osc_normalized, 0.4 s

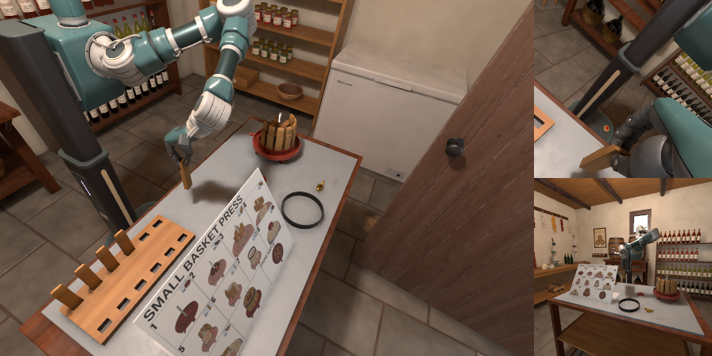R -23 -398 1015, 0 1 -100, -13 99 1, 5, tips 15 37 125, 24 56 126, 7 58 125, -10 41 57, -22 41 52. Base. Camera -419 -841 1549, 64 27 -72, 46 -88 8

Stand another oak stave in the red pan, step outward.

[0.659, -0.104, 0.183, -0.005, 0.000, 0.181, 1.00, 0.000, 0.000, 0.000, 0.000, 0.000, 0.000, 0.000, 0.000, 0.000, 0.002, 0.011, -0.005, 0.000, 0.000, 0.000, 0.000, 0.000, 0.000]
